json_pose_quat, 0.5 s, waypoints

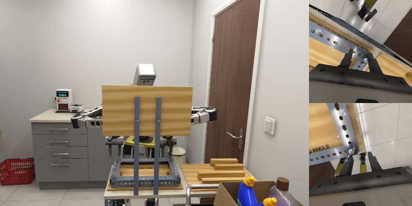R 361 -76 78, 0 -1 -100, 27 -96 1, 44. L 275 242 78, -5 -2 -100, -56 83 1, 44. Base. Camera 1503 412 631, -96 -20 -17, -21 98 3
{"right": {"position": [0.361, -0.076, 0.078], "rotation": [0.004, 0.991, 0.134, -0.001], "gripper": 0.044}, "left": {"position": [0.275, 0.242, 0.078], "rotation": [0.025, 0.290, -0.957, 0.004], "gripper": 0.044}, "base": [0.000, 0.000, 0.000]}

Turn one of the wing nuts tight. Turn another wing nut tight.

{"right": {"position": [0.406, -0.075, 0.077], "rotation": [0.003, 0.991, 0.135, -0.003], "gripper": 0.045}, "left": {"position": [0.318, 0.258, 0.077], "rotation": [0.027, 0.292, -0.956, 0.002], "gripper": 0.045}, "base": [0.000, 0.000, 0.001]}
